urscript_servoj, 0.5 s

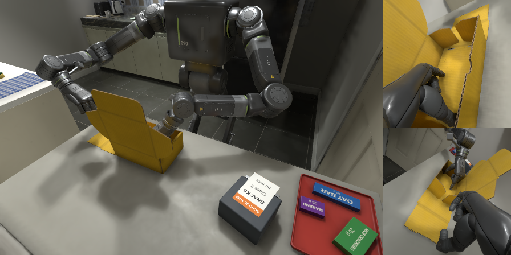R joints 52 45 -43 78 102 -86 -70, 479 -236 102, 0 12 -99, -3 99 12, 28, tips 16 17 107, 16 76 108, 6 44 74, -10 40 66, -21 39 60. L joints 47 33 -64 101 48 -59 12, 461 53 12, 0 0 -100, -68 74 0, 73, tips 15 13 123, 15 -105 124, 6 -43 74, -10 -40 66, -21 -39 60. Torso joints 346. Base. Camera 860 433 537, -68 -39 -62, -48 88 -3
servoj([0.9122, 0.7842, -0.7501, 1.3622, 1.7802, -1.4959, -1.2264]) # right
rq_move(182) # right
set_thumb([0.016, 0.017, 0.107]) # right
set_index([0.016, 0.076, 0.108]) # right
set_middle([0.006, 0.044, 0.074]) # right
set_ring([-0.010, 0.040, 0.066]) # right
set_little([-0.021, 0.039, 0.060]) # right
servoj([0.8269, 0.5787, -1.1123, 1.7609, 0.8407, -1.0273, 0.2062]) # left
rq_move(62) # left
set_thumb([0.015, 0.013, 0.123]) # left
set_index([0.015, -0.105, 0.124]) # left
set_middle([0.006, -0.043, 0.074]) # left
set_ring([-0.010, -0.040, 0.066]) # left
set_little([-0.021, -0.039, 0.060]) # left
set_torso([0.346])
set_base([0.000, 0.000, 0.0000])

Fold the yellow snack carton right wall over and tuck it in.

servoj([0.7961, 0.7156, -0.7709, 1.2108, 1.7139, -1.4022, -1.4129]) # right
rq_move(181) # right
set_little([-0.020, 0.039, 0.059]) # right
servoj([0.8137, 0.5784, -1.1191, 1.7476, 0.8357, -1.0112, 0.1991]) # left
rq_move(71) # left
set_thumb([0.016, 0.009, 0.124]) # left
set_index([0.016, -0.109, 0.123]) # left
set_little([-0.022, -0.039, 0.059]) # left
